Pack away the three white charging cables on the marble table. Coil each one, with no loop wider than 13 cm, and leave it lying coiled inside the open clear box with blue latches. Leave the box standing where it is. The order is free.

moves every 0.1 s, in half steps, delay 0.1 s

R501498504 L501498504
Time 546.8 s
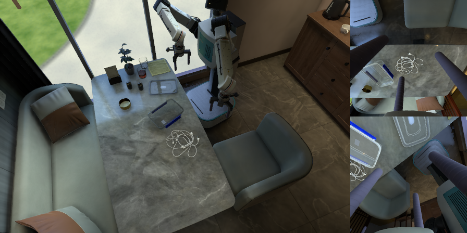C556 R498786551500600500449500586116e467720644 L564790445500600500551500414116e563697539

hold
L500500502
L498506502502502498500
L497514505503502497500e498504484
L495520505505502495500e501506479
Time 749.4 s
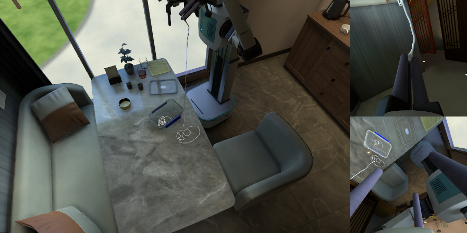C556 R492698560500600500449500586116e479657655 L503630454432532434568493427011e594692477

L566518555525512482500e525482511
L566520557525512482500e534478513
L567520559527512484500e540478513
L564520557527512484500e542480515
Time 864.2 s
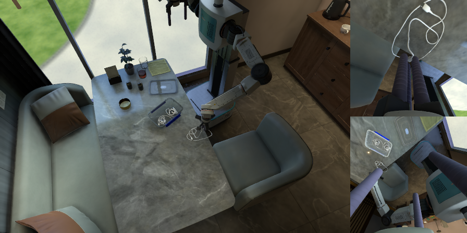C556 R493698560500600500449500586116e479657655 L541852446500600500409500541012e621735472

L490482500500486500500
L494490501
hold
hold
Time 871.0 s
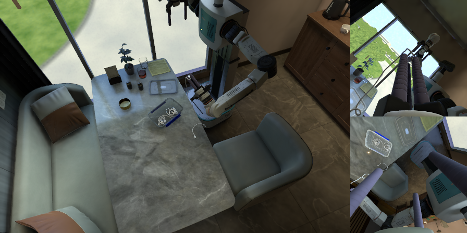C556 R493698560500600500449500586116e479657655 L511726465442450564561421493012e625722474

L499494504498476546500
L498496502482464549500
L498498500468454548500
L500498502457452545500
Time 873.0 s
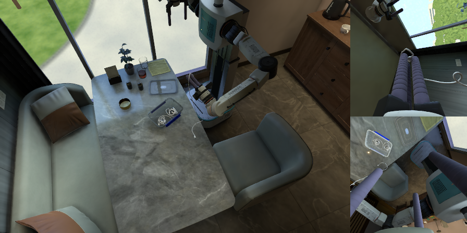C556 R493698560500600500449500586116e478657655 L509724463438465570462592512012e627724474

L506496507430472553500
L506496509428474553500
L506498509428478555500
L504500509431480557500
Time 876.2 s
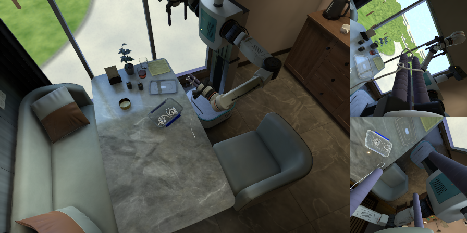C556 R493698560500600500449500586116e478657655 L511728465434491574521403507012e633728476

hold
hold
hold
hold
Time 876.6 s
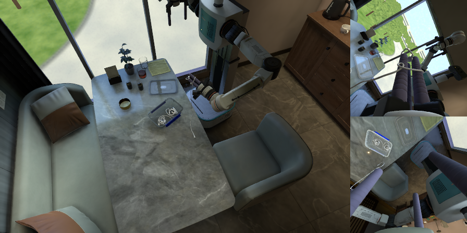C556 R493698560500600500449500586116e478657655 L511728465434491574521403507012e633728476

hold
hold
hold
L503498503494494493500
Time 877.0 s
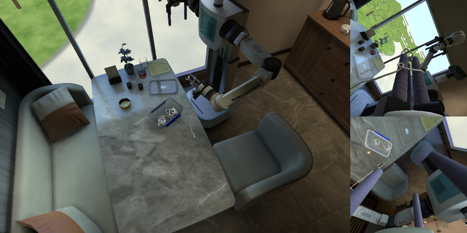C556 R493698560500600500449500586116e478657655 L511728465434491574521403507012e633728476

L502500502488488484500
L502500500483484479500
L502498498480478476500
L501500496480474474500
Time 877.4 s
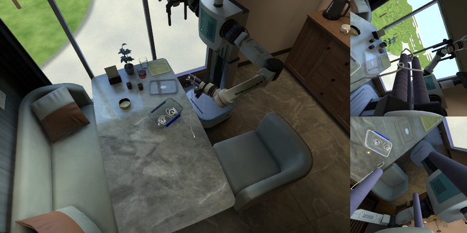C556 R493698560500600500449500586116e478657655 L511729465427506568508402517012e637732478

L503502493482474473500
L502502491482470473500
L500500492482466473500
L502500491484464473500
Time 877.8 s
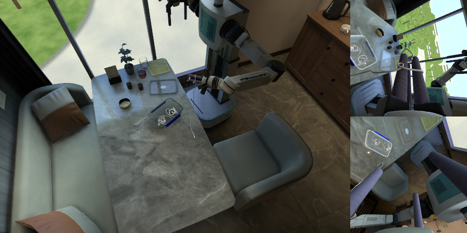C556 R493698560500600500449500586116e478657655 L511729462418530548483406530012e643738482

L504502491486464473500
L504502489488462472500
L504500489490458474500
L504500489492454473500
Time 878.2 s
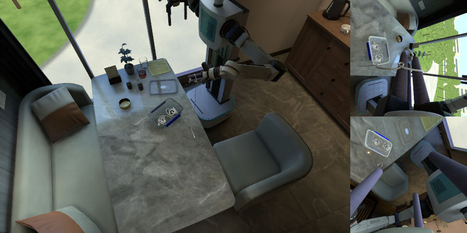C556 R493698560500600500449500586116e478657655 L512730459416551520456415530012e645740484

L506500488492452473500
L505498487495450477500
L503498487498448480500
L505498487500448484500
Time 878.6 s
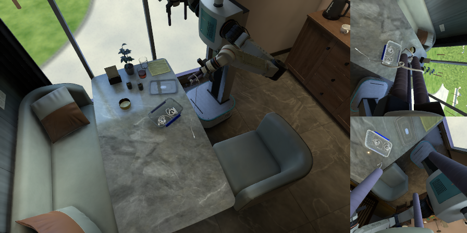C556 R493698560500600500449500586116e478657655 L512730456426566488433427512012e644737482

L506498488499448486500
L506496488499448488500
L506496490502448491500
L506498490503446493500
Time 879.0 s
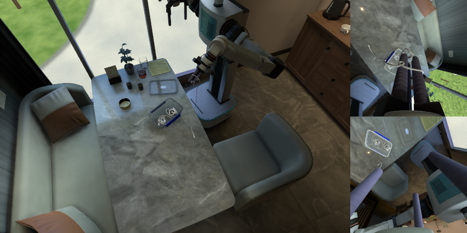C556 R493698560500600500449500586116e478657655 L513730453443573462427434484012e638729479

L505500493502446491500
L506502499503448493500
L505506503503448495500
L505506505503446495500
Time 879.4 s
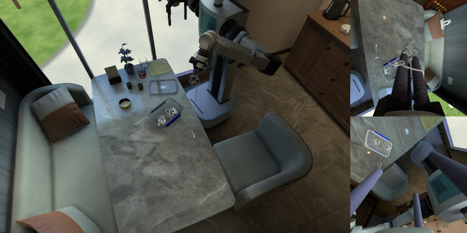C556 R492698560500600500449500586116e478657655 L514731451466576444436438455012e629718476

L506506507503446495500e442428499
L505508513501446496500e443408511
L506512517501442496500e438402518
L507514521502442498500
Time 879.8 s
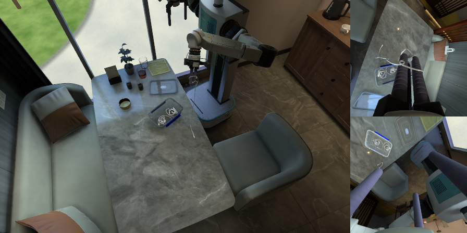C556 R493698559500600500449500586116e479657655 L515733452493577437458441432012e617702476

L507516523502442498500
L508516525500440498500e422420534
L508516527500438498500e416428537
L507518529502438498500e414436544
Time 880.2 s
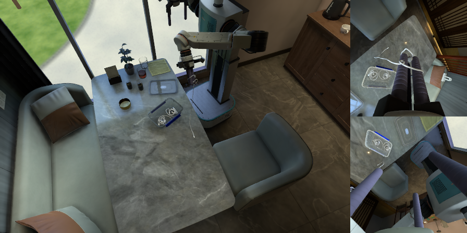C556 R493698560500600500449500586116e479657654 L517737456524577441491441420012e602683482

L507520529502434498500e411442549
L507520529502430498500e409450551
L507518529502428498500e411462549
L510518526502422500500e416476546
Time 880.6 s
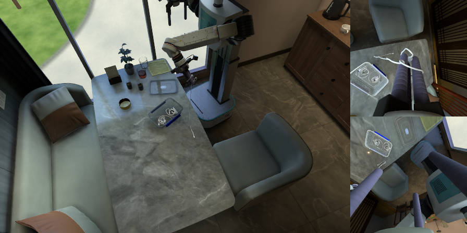C556 R492698560500600500449500586116e479657654 L518742462552576461531441425012e583669493

L511518522504416499500e419490539
L510514516504414501500e429502529
L509512510505414503500e442510517
L506510509505414503500e458516505
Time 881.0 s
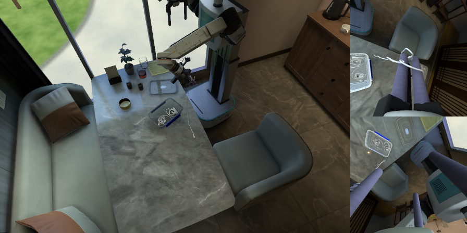C556 R492698560500600500449500586116e479657654 L520746466564577502570442458012e567666502

L506510509503414503500e474518494
L506508507503414503500e493518485
L504502507507412503500e507518478
L499498506511408502500e524516472
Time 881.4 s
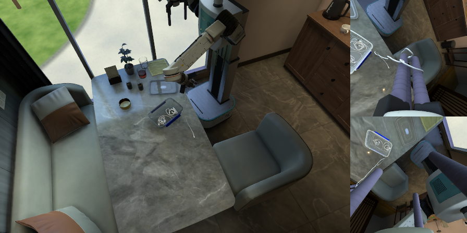C556 R493698560500600500449500586116e479657654 L521748466547577542583444510012e562668502

L493488506517406502500
L489476505525406502500
L484468504536410506500e578520456
L478460503551416515500
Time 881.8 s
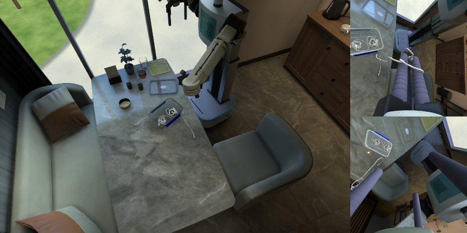C556 R493698560500600500449500586116e479657655 L519745466503568573559440554012e572670496

L478458503561428523500
L480462502567440532500
L480466502568450536500
L482466502568462536500e580574457
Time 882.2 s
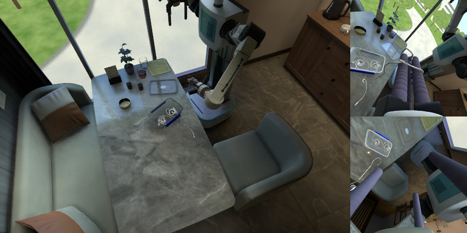C556 R493698560500600500449500586116e479657655 L514737466452525584544424548012e594677486

L486468503561472533500e559572464
L491478504543482525500
L497486505524492515500
L499492504510498506500
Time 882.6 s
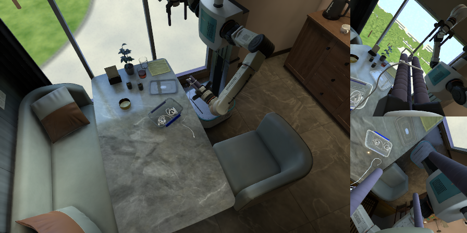C556 R492698559500600500449500586116e479657655 L511732465436481575554420526012e609690479

hold
hold
hold
hold
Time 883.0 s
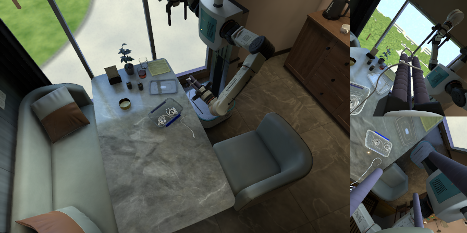C556 R493698560500600500449500586116e479657655 L511732465436478574555420524012e610692478

hold
hold
hold
hold
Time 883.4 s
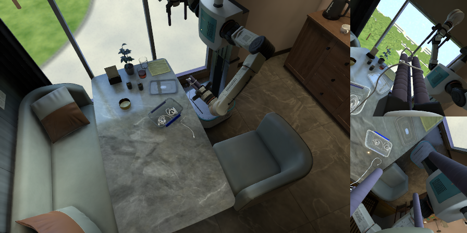C556 R493698560500600500449500586116e479657655 L511732465436479574555420524012e610692478

hold
hold
hold
hold
